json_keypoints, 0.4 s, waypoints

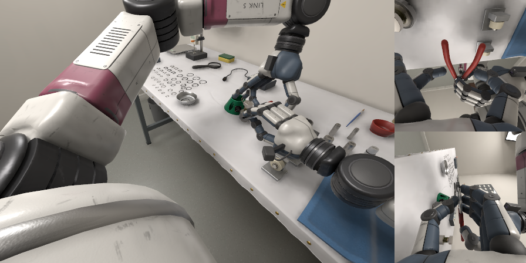R 554 255 134, 11 99 -6, 0 6 100, 1, tips 0 -11 145, 23 8 146, 0 8 147, -23 7 146. L 601 256 130, -30 -12 -95, -10 -98 15, 50, tips 0 35 131, 23 -103 129, 0 -33 132, -23 -102 129. Camera 228 67 385, 45 60 -66, 80 -60 0
{"right": {"points": [539.9, 136.4, 141.8, 553.5, 254.8, 124.0, 553.5, 256.1, 144.9], "thumb": [0.0, -10.7, 144.6], "index": [23.0, 7.9, 146.3], "middle": [0.0, 8.0, 146.6], "ring": [-23.0, 6.9, 146.2]}, "left": {"points": [637.4, 270.3, 243.8, 597.6, 222.1, 135.5, 604.6, 290.7, 124.9], "thumb": [0.0, 34.7, 130.5], "index": [23.0, -102.5, 129.0], "middle": [0.0, -32.8, 131.8], "ring": [-23.0, -102.3, 129.4]}}

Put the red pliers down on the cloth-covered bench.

{"right": {"points": [539.8, 136.5, 142.1, 553.4, 254.9, 124.8, 553.4, 256.1, 144.7], "thumb": [0.0, 0.0, 139.8], "index": [23.0, 3.7, 144.5], "middle": [0.0, 1.9, 144.4], "ring": [-23.0, 3.2, 144.5]}, "left": {"points": [636.3, 270.0, 241.8, 596.9, 223.8, 133.3, 603.5, 288.3, 123.3], "thumb": [0.0, 33.5, 130.4], "index": [23.0, -102.5, 130.0], "middle": [0.0, -31.5, 131.5], "ring": [-23.0, -102.3, 128.4]}}
